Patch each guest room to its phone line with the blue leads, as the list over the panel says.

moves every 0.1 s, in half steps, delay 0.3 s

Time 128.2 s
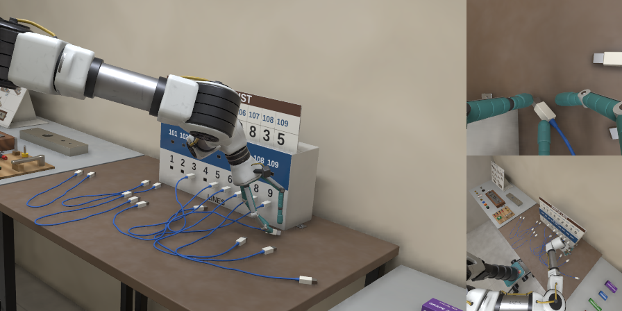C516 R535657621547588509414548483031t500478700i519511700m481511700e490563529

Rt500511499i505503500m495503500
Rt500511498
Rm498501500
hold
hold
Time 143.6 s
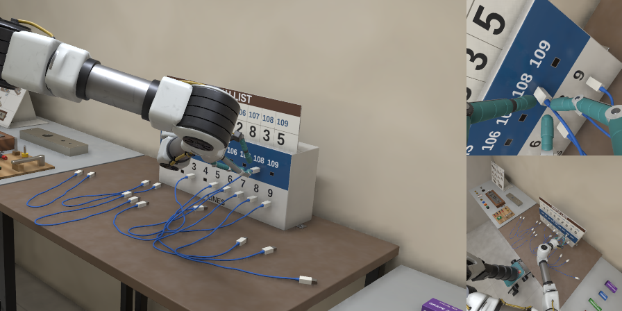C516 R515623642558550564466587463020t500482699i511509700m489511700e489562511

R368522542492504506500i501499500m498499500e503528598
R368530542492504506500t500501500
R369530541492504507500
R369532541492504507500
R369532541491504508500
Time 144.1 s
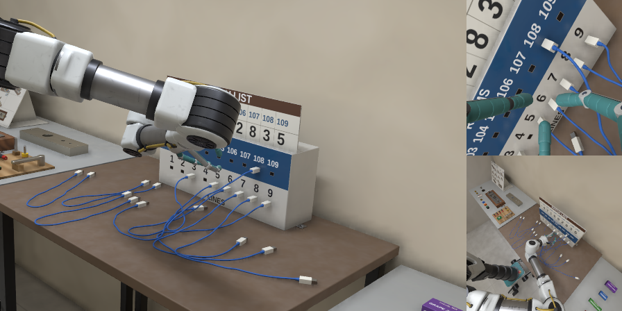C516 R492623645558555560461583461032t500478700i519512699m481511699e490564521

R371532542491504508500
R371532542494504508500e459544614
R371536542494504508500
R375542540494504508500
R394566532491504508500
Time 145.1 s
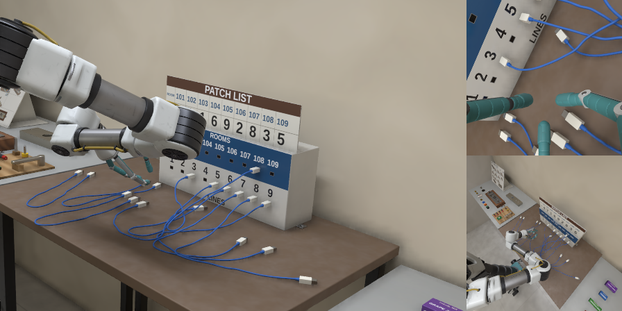C516 R445644660554567550451574454032t500478699i519511699m481511700e474584565

R493528502
hold
hold
R497498500
hold
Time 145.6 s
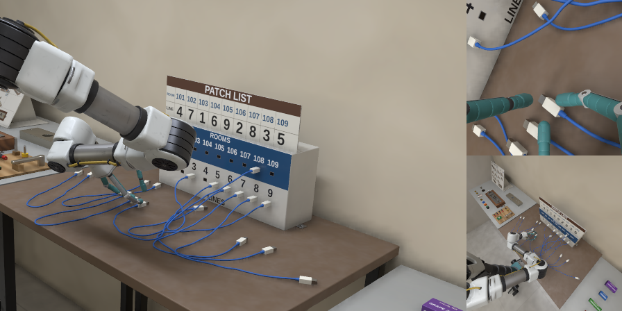C516 R441657661553570548448571453032t500478699i519511699m481511700e469591567

hold
R502504504499490502500
R507510508499484502500
R508516506499482502500
R505520504500486500500
R500518503
R499514502
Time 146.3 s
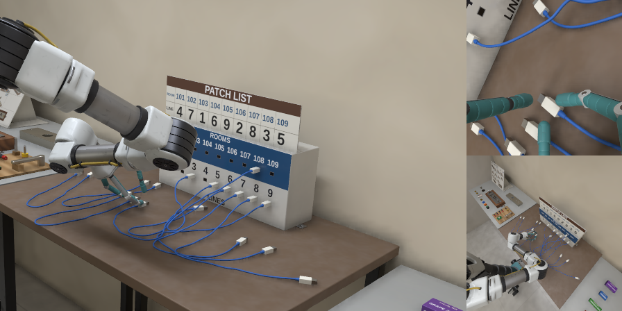C516 R442658662551571549449571451032t500478699i519511699m481511700e470590566

hold
hold
hold
hold
hold
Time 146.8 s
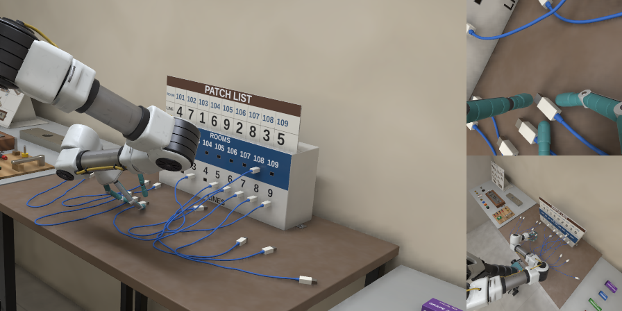C516 R442661663547571552452570448031t500478699i519511699m481511699e471590564

R498500499m501500500
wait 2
R497502500t500505500i496498500m505498500
R497504500t500511500i491495500m509495500
Rt500511500i491495500m509495500
Rt500506498i492496497m508496497
Rt500510495i483491492m518491492
Rt500517491i473486486m528486486
Rt500517492i470486485m530486485
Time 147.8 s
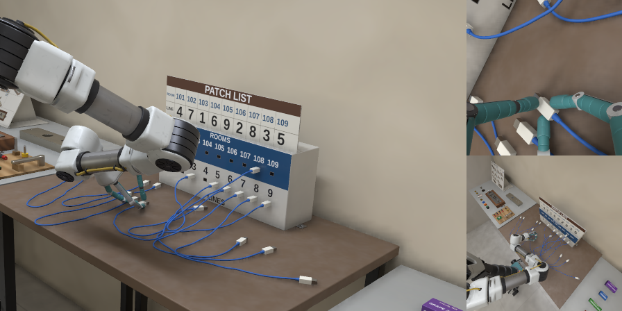C516 R442662662547571552452570448014t500488699i513506700m487506700e471590564

Rt500513495
Rt500511496i469487485m530487485
R498492499
R498478499i469488485m531488485
R500456500
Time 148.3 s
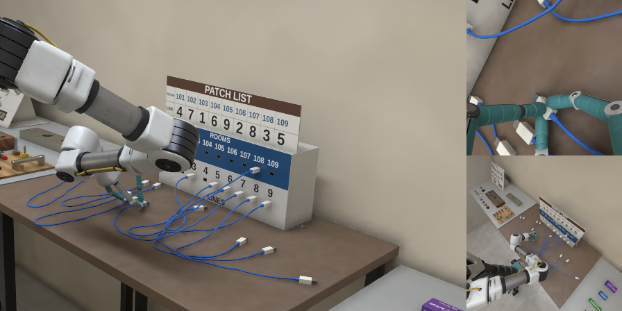C516 R442662662547571552452570448005t500496694i511503698m489502698e471590564

R497430500e519464505
R503404497501500498500
R512380494t500510497i468489485m532489485
R537378483
R566390469503500497500
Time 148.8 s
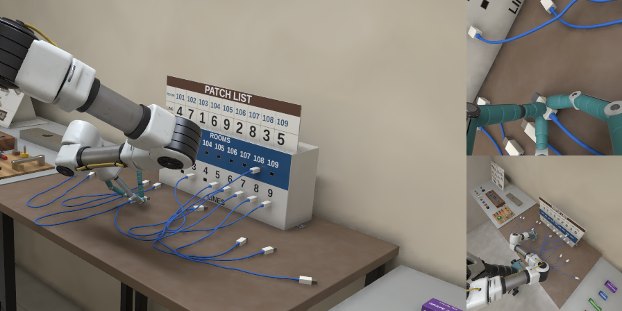C516 R443657662547571552452570448005t500496694i511503698m489503698e473588564

R594414458
R614438448
R625454444503500497500t500509497i467490485m533489484
R629466443
R629468443503502497500
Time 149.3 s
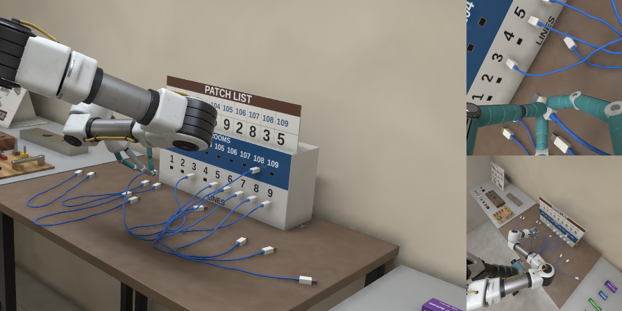C516 R452635658548570553453572448005t500497695i511503698m489503698e481576557

R631468444503502497500
R628468444t500508497m534490484e514450375
R631468444503500497500e506448381
R629468443i466490484
R629468443503500497500
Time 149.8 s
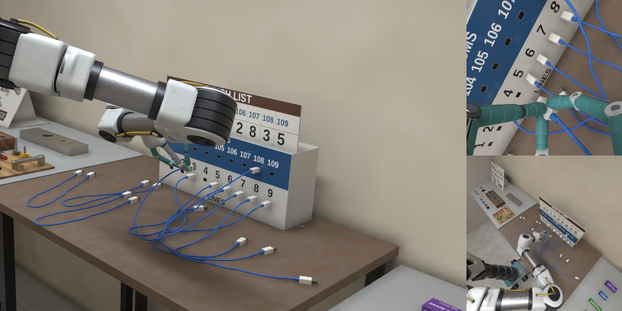C516 R478628647549568554454573450005t500497695i511504698m489503698e489566531

R628472447t500507498m535490483
R630482454503500497500
R619498471
R600520491503500497500i466491484
R572530507t500506498m535491483
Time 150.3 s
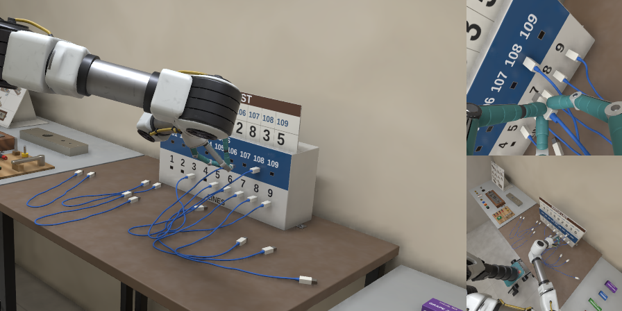C516 R505622636550567555455575451005t500497695i511504698m489503698e489557509

R543532514
R520522514
R507510508
Rt500505498
Rt500505499
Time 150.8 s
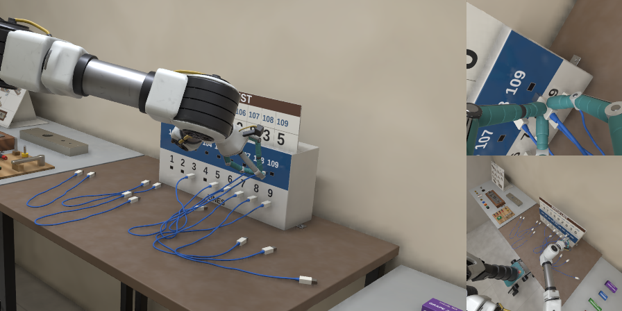C516 R525625633551565556456576452005t500497695i511504698m490503698e488556504

Ri465492484
hold
Rm535492483
Rt500504498i466492484
hold
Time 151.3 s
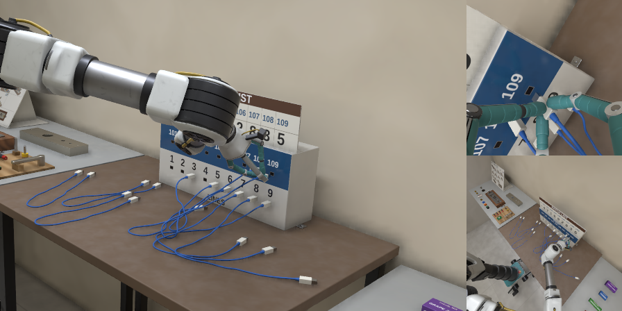C516 R527627634551565556456576452005t500496695i511504698m490503698e489557505

Rt500504499
R497496500
Rt500504499
hold
Rt500503499
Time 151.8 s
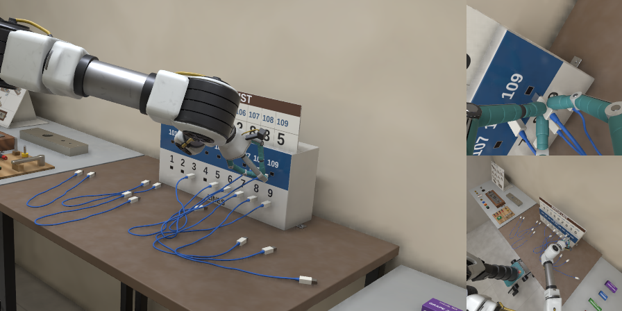C516 R527627634551565556456576452005t500496695i511504698m489504698e489557505

Ri465492484m535493483
hold
R499496504503500497500
R502496507504498495500t500502500
R504496508505498494500m536493483
R507496511i465493484
R507496513
R510496516
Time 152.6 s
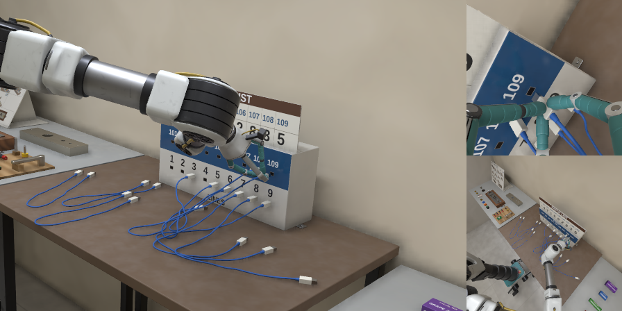C516 R527626635552564557457577453005t500496696i511504698m489504698e489558506

R511496514500500497500
R511494514t500502500
R513492516
R516492518501500498500
R516494518t500501500m536493483
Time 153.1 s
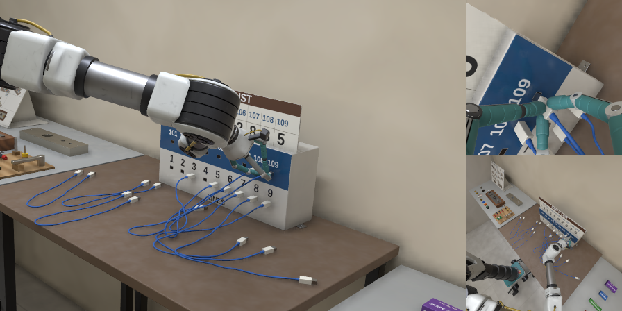C516 R529626637553562558459578453005t500496696i511504698m490504698e489559507

R515494517
hold
R507494508i465490483
R497496500
R491498492500500500500
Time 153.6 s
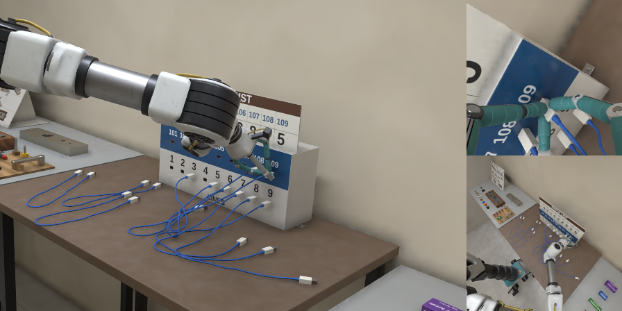C516 R531626640553562558459578453006t500497696i511507698m489506698e489559510

R489500491
hold
Ri464491483
R491496495t500501499i463491482m537492482
Ri463492483
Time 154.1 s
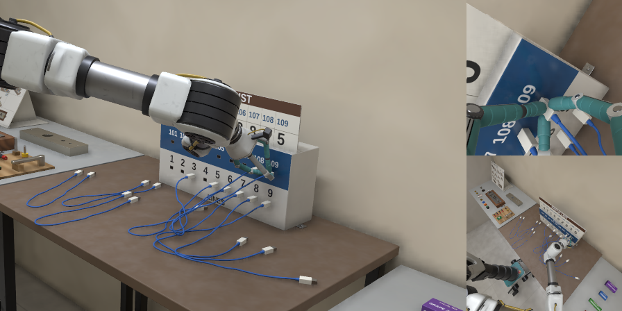C516 R531626639553562558459578453006t500496696i511506698m489506698e489559509

Ri464492483
R488490493t500501500i482495493m518495493
R479478485i500501500m500501500
R458464482t500499500i501501500m499501500
R430452484t500498500i501502500m499502500e499478479
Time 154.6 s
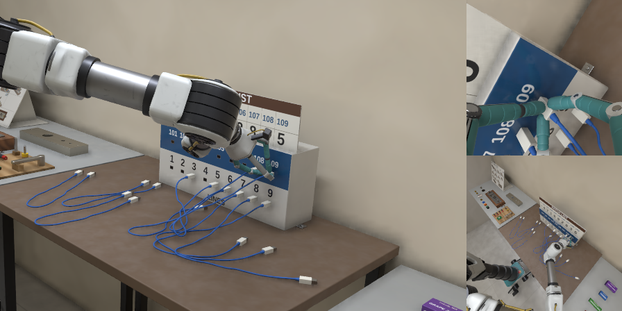C516 R531627639553562558459578453007t500495696i511505698m489504698e489559509

R405458503499498502500t500497500m498502500
R385476528t500488502i507505501m493505501
R374490547497496503500t500487502i506504501
R367500556497496503500t500490502
R366506561496496502500t500495502i501501501m498502501
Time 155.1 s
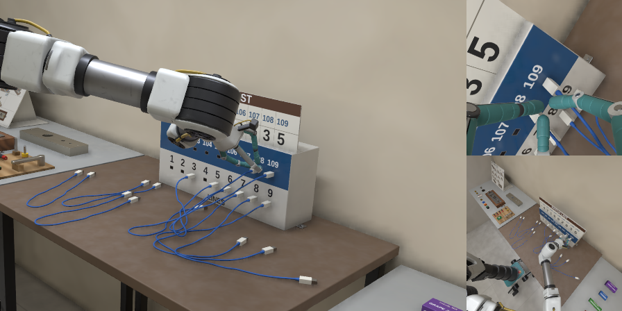C516 R520620637552562558459578453012t500492697i513506698m487506698e489556506

R364512562496496502500t500498501i501501501
R367516562496496502500
R367520562497496503500e494528603
R368522561497496503500
R368524561497494503500
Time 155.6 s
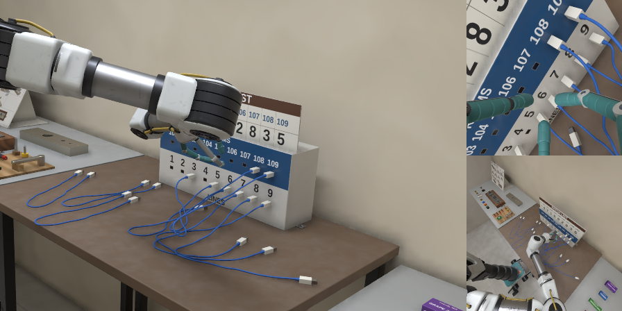C516 R494621649550564558459576450031t500479700i519510700m481511700e490560521

R368524561
R368524561497494503500
R368524561
R368526561496496502500
R371532560496496502500
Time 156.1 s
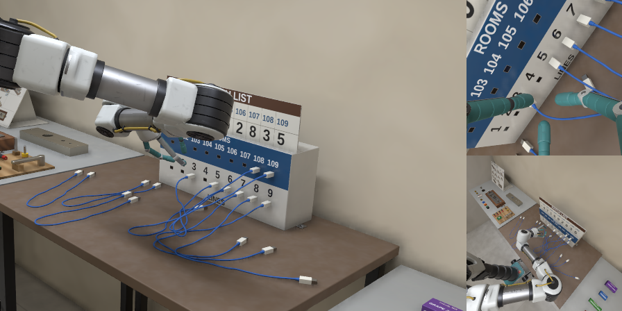C516 R467626661547566559459575448031t500479700i519511700m481511700e487567545

R375542558496496502500
R389564551497494503500e439542582
R410588541
R433604528497494503500
R454604519
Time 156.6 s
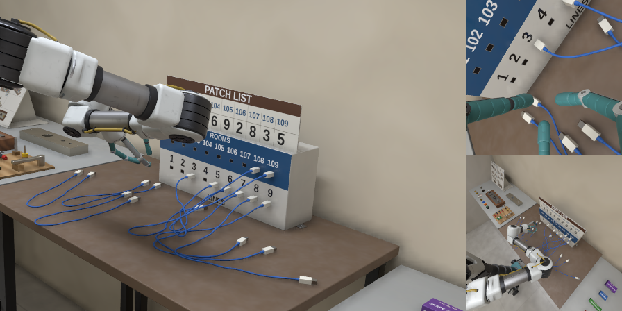C516 R441634674544569558460573444031t500479700i519511700m481511700e477575568

R469586513497496503500
R478564508499496502500
R488540506
hold
hold
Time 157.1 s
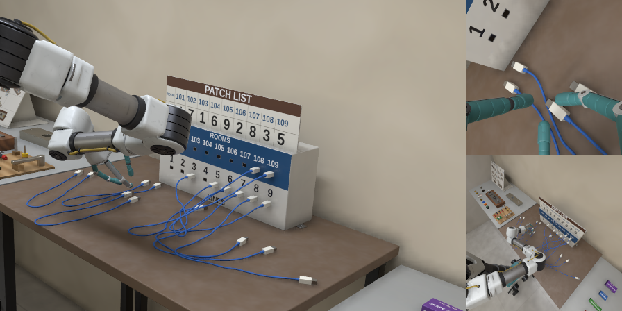C516 R429653679541570558460571442031t500479700i519511700m481511700e466586577

R497500500
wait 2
R500506503499498502500
R504512508
R504518508
R501520506
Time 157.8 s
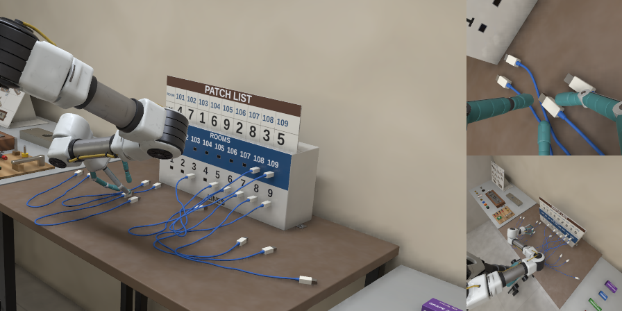C516 R428657680540571558460571442031t500479700i519511700m481511700e465588577

R497518503
R496514502
hold
Ri500501500
R500502500i500502500
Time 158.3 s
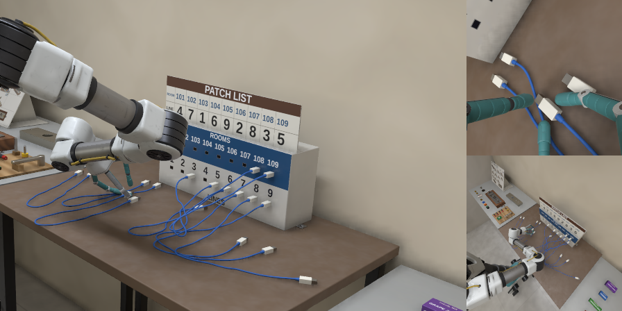C516 R429661681539571558460570441031t500479700i519511700m481511700e464589577

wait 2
R501504498t500506500i495499500m505498500
R503506500501500498500t500511500i490495500m509495500
Rt500503499i496498499m505498499
Rt500509497i488493496m512494496
Rt500515495i480489492m521490492
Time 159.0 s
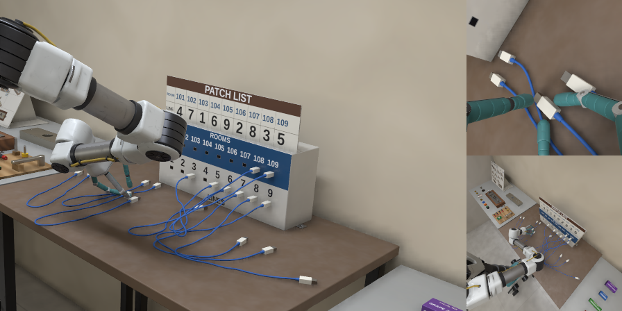C516 R429661681539571558460570441027t500480700i517509699m482509699e464589577

Rt500518494i476488490m525488490
hold
hold
R497484500
R497468500
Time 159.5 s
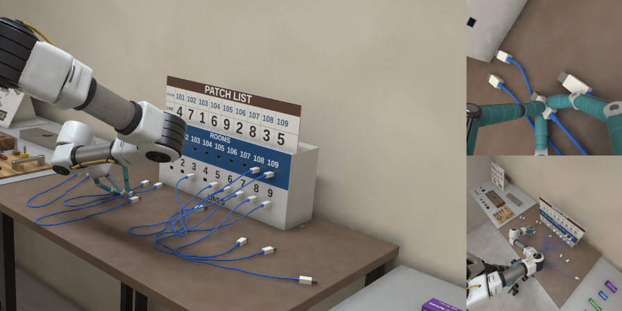C516 R429662681539571559461571441006t500495696i511503698m489502698e464590577

R497440500
R500418500501502498500
R510392498501506498500
R523374493503508497500m522493491
R549374488503508497500e545432485
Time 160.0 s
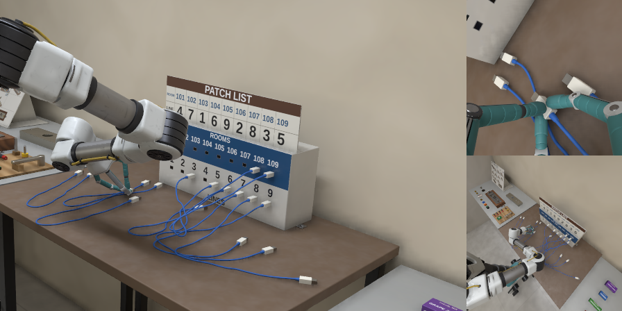C516 R430659681539571559461571441005t500496696i511503698m489502698e465588577

R574384482503506497500t500499501i479495492m521497492
R600404478503506497500t500497501i481494492m518502494
R617424474503508497500t500496502i483494493m514505496
R626442471503508497500t500485507i502505502m492510505
R611458474t500485507
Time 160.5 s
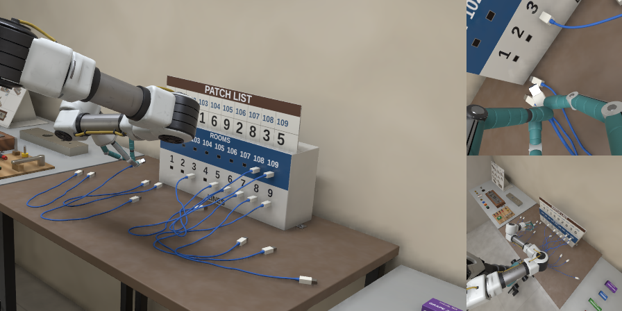C516 R437636680542569558459572444005t500505692i509501698m493491695e472577576

R572474484501504498500t500485507m494509504
Rt500491504m501506501
Rm502505500
hold
Rt500498500i501501500m499503500
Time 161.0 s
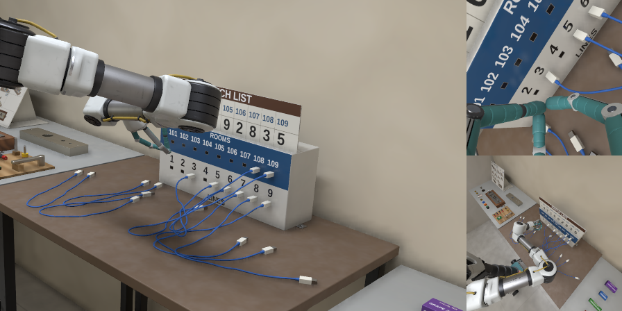C516 R460624674546568558458573447006t500493698i509504699m489500699e482568562

R491490492t500493500i506504500m494504500
R484478482t500488500i510506500m490506500
R478470477
R479468475
R482476481
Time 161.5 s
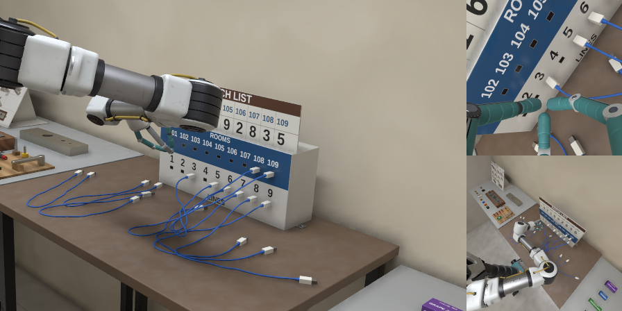C516 R461623674546568557458574447012t500488699i510506699m489506699e482568561

hold
hold
hold
hold
R487508510500504500500
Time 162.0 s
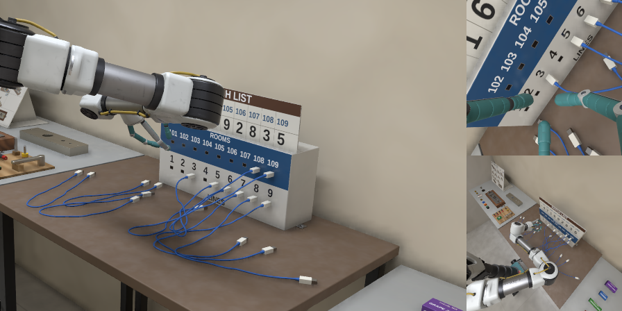C516 R457619670546567558458574447031t500478699i519511699m481511699e483566560

R474518520499508502500
R455538536499512502500
R444554547499516502500
R436576554499518502500
R437594552499520502500
R446612544499520502500
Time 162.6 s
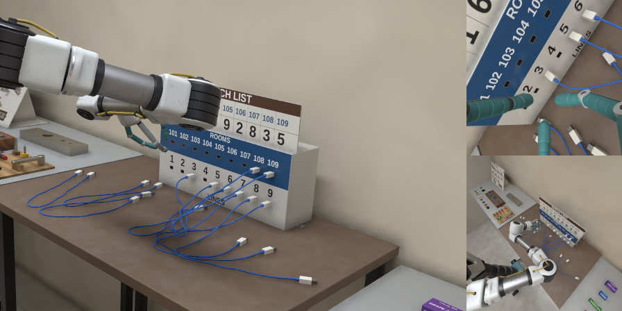C516 R455621672548568556456573448031t500478699i519511699m481511699e481568565

R457622534499520502500
R471616523499520502500
R479600516499518502500
R487574510499514502500
R489552507499512502500
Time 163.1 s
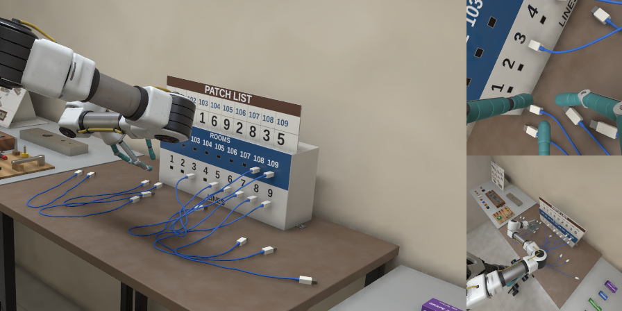C516 R444641682554570547448572454031t500478699i519511699m481511699e466581581

R493528502
hold
hold
hold
R503502505500498500500t500503500i498499500m502499500
